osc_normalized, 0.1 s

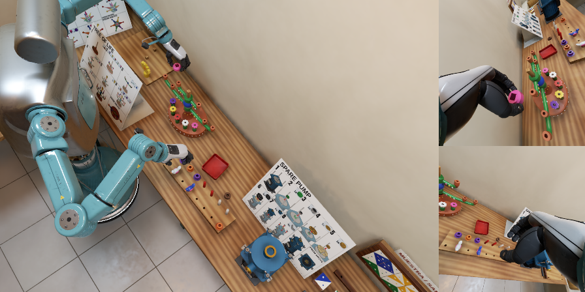R 441 -329 368, 0 0 -100, 99 13 0, 34, tips 15 22 124, 21 71 125, 4 71 126. L 502 153 292, -1 1 -100, -85 52 1, 30, tips 15 -23 124, 22 -69 125, 4 -67 125. Base. Camera 387 -848 1532, 16 43 -89, 98 -18 10

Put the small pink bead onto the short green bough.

[0.000, 0.000, 0.000, 0.000, 0.000, 0.000, 0.28, 0.000, 0.000, 0.000, 0.000, 0.000, 0.000, 0.000, 0.000, 0.000, 0.054, -0.136, 0.005, 0.000, 0.008, 0.103, 0.69, 0.000, 0.000, 0.000, 0.000, 0.000, 0.000, 0.000, 0.000, 0.000, 0.000, 0.000, 0.000]
